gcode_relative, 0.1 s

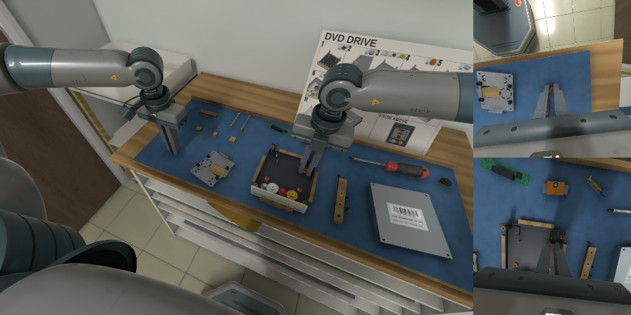R 528 -12 34, 0 0 -100, -1 -100 0, 10. L 453 382 29, 0 0 -100, 2 100 0, 10. Camera 126 32 510, 59 25 -77, 39 -92 0

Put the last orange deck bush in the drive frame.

T1 G91 G1 X0.0 Y0.0 Z0.0 A0.0 B0.0 C-0.5 S25.2
T2 G91 G1 X0.0 Y0.0 Z0.0 A0.0 B0.0 C0.0 S0.0
